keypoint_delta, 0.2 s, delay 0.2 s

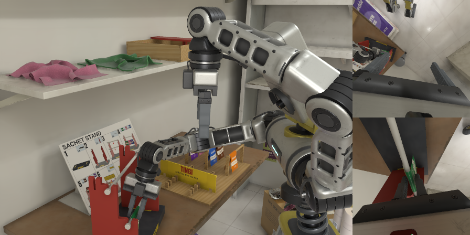R -126 625 919, -26 95 -19, 95 22 -21, 21. L 60 231 682, 0 100 0, -4 0 -100, 110. Base. Camera 774, 0 31 95, 100 -1 0

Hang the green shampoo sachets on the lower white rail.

R499501500483497503516504496 L499500500500501500500501500 B500500500
